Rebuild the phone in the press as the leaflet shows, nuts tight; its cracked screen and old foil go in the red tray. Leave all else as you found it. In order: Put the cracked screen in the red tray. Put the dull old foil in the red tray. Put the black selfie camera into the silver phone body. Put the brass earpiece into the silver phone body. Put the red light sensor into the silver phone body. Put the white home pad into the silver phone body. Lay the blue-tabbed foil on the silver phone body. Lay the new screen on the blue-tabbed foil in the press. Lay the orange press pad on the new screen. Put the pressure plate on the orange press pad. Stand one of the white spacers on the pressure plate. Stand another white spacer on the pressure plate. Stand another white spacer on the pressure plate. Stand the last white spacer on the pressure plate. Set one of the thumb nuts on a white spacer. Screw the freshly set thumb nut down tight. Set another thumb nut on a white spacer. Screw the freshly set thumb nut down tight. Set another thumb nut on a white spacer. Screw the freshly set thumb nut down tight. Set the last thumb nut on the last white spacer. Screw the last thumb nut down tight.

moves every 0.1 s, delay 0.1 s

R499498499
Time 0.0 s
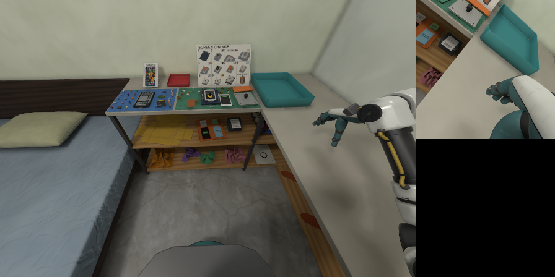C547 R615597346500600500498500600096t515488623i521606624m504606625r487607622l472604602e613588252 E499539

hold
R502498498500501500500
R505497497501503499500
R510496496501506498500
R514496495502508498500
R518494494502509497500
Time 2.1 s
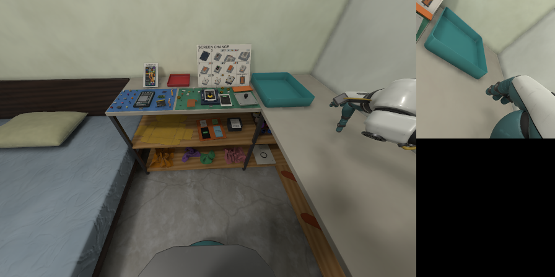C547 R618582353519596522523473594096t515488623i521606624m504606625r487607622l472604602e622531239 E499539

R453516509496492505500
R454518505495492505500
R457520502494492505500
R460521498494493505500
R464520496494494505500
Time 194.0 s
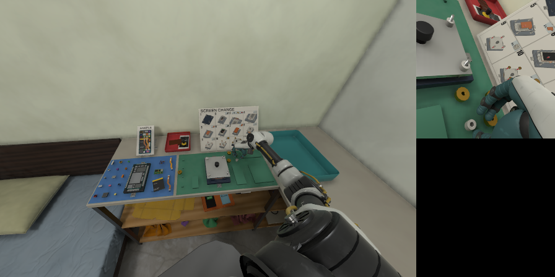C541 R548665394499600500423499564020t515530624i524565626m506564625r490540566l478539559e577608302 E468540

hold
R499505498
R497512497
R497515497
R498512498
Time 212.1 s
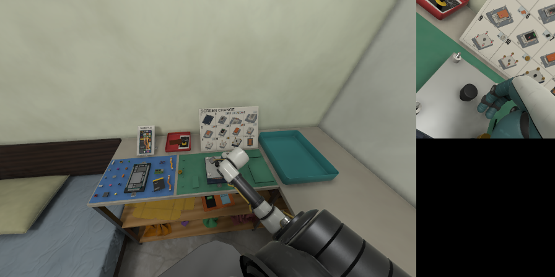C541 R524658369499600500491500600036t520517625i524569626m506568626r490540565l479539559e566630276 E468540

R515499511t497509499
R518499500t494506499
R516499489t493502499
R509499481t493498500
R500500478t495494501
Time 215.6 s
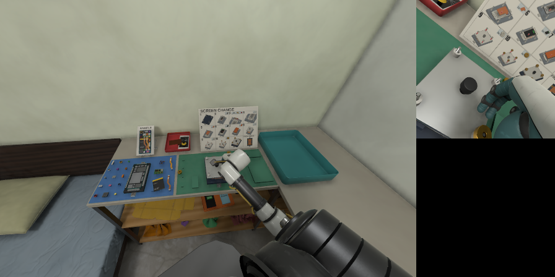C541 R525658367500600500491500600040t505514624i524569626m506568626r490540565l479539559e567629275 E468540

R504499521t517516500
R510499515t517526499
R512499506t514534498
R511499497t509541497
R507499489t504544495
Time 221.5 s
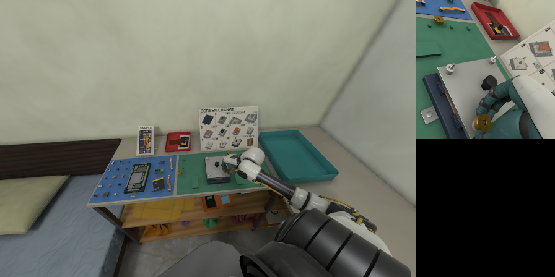C541 R528659362499600500440499580016t511532624i525562625m507563625r490541557l478541551e592610279 E468540

R500498500500525499500t509523491i497490496
R500498500500525500500t510522492m499488495
R501498501500525499500
R501498500500524499500t511524491m500487495
R500498500500522499500
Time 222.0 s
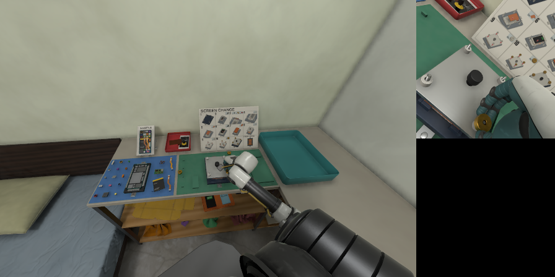C541 R528659362499600500480500598016t511532624i523562625m506563625r490543556l478542551e579624273 E468540

R500498500500517499500t511525490i498489496m499487494
R501498500500511499500
R501498500500509499500
R501498500500509499500t513525490
R501498500500509499500
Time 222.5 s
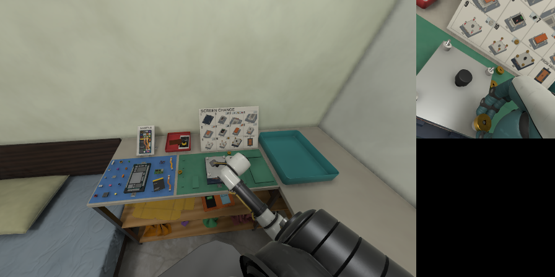C541 R528659362499600500507500600016t510532624i524562624m507563625r490543556l478542551e567631270 E468540

R501497500500509500500t514527490m498486494
R501497500500508500500
R500499499500498500500t515527489i498489496
hold
hold
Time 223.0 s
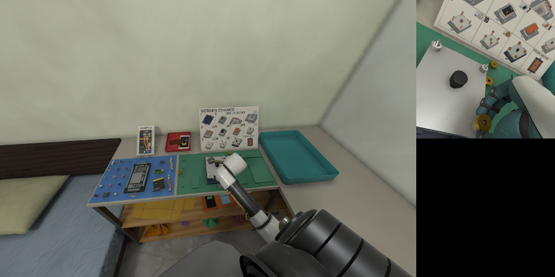C541 R528659362499600500517500599016t510532624i524562624m506563625r490543556l478542551e563632270 E468540

hold
Rt515527489i497488496
Rt511519493i498491497m500490496
Rt503506499i499497499m500497499
Rt500499500i500501500m500501500
Rt500497500i500504500m499503500
Rt501494500i500506500m500505500
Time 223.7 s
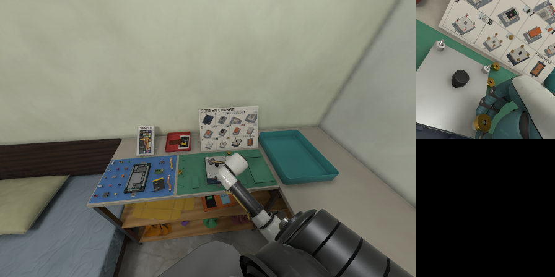C541 R528659362499600500514500599018t510531624i525563625m506564626r490543556l478542551e563632270 E468540

Rt503492500i500508500m500507500r500499502l500500503
Rt504494501i499505501m501504500r500498506l500499504
Rt503498501i499501501r500499505l501498506
R498497500t502500500r501497504l501499503
R498494500i500499500r500498504l500499502
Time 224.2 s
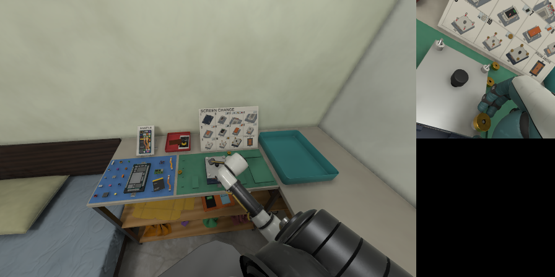C541 R528659362499600500514500599033t514523625i524571625m506570626r490541561l478541555e563632270 E468540

R499490499l500500502
R499487499r500500502
R499486500r500501501
R499491500r500501501l501500501
Rr500501501
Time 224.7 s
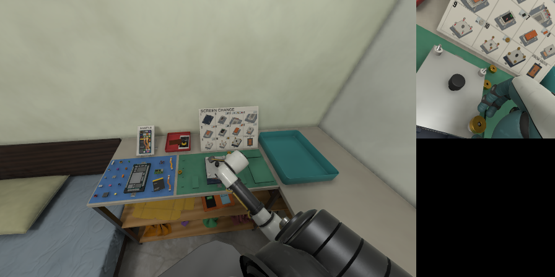C541 R528655362499600500514500599032t515523624i524570625m506570626r490539564l478540558e564631272 E468540

hold
Rr500500501l500499501
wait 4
R500495505500499500500
R501492513500497500500
R505493528500494499500
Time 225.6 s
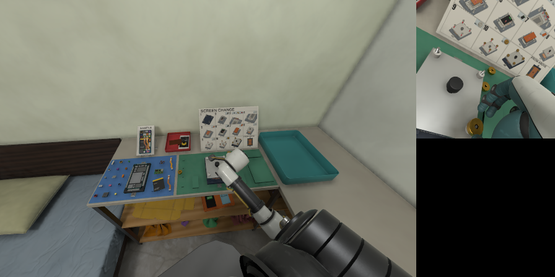C541 R528653364499600500513500599032t515523624i524570625m506570626r490540566l479539560e564631273 E468540

R509497541500491499500
R511500550500489499500
R511504550501489500500
R509515542501490500500
R507525531501493500500
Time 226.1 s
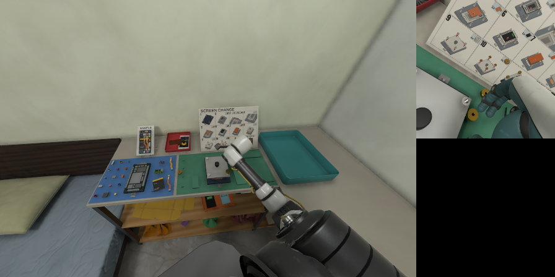C541 R533654385500600500497500600032t515523624i524570625m506570626r490540566l479539560e567624288 E468540

R502526515501496500500
R500521504
R499511499
R500504498
hold
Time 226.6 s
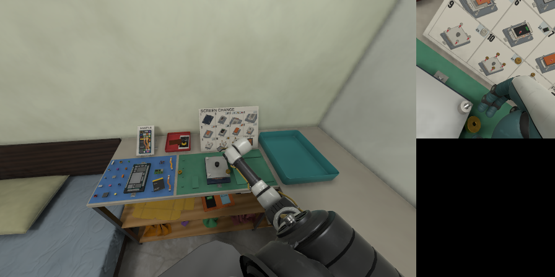C541 R535664392500600500491500600032t515523624i524570625m506570626r490540566l479539560e563624291 E468540

hold
hold
R499498499
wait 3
R498505500
R498512501
R498515501
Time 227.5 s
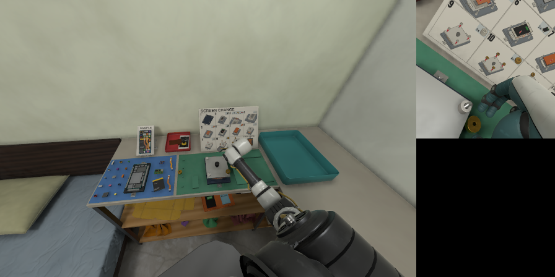C541 R534665392500600500491500600032t515523624i524570625m506570626r490540566l479539560e562624291 E468540

R499512501
R499506500
hold
R499498499
hold
Rt500504500i500495500m500495500
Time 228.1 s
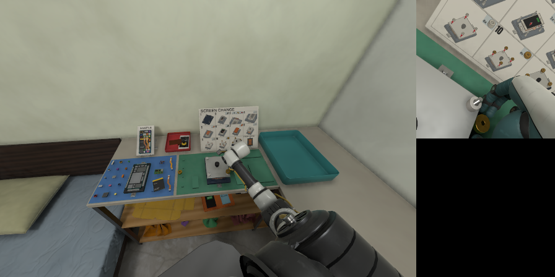C541 R534671392500600500491500600032t515523624i524570625m506570626r490540566l479539560e559626291 E468540

hold
Rt500504500i500494500m500495500
Rt500504500i500494500m500494500
Ri500494500m500494500
Rt500501501i500496500m500494500
